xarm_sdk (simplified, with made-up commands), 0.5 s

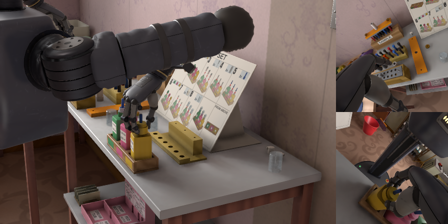R 353 -88 936, 0 0 -100, -99 12 0, 26, tips 12 27 124, 24 67 125, 7 69 125, -10 43 56, -22 42 51. L 397 395 1081, 0 0 -100, -100 0 0, 96, tips 15 12 123, 21 -106 124, 4 -106 125, -13 -107 122, -28 -104 102. Base. Camera -428 -1013 1413, 65 68 -34, 73 -68 1
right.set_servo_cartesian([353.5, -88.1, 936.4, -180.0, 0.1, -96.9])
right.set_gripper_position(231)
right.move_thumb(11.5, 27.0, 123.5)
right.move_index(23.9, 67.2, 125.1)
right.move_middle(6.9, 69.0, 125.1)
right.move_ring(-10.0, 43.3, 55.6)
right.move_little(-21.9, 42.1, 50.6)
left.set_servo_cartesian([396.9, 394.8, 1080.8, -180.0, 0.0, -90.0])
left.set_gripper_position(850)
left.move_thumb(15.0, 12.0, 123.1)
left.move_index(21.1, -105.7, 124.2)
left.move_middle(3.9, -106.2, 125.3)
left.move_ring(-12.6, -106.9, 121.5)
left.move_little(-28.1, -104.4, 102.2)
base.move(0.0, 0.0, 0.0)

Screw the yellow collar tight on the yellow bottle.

right.set_servo_cartesian([354.4, -87.5, 937.3, -180.0, 0.1, -103.4])
right.set_gripper_position(97)
right.move_thumb(23.4, 68.0, 103.5)
right.move_index(20.5, 45.3, 117.2)
right.move_middle(5.1, 45.3, 114.2)
right.move_ring(-10.1, 43.6, 55.5)
right.move_little(-21.5, 42.1, 50.5)
left.set_servo_cartesian([397.3, 395.0, 1080.4, -180.0, 0.0, -90.0])
base.move(-0.1, 0.0, 0.0)
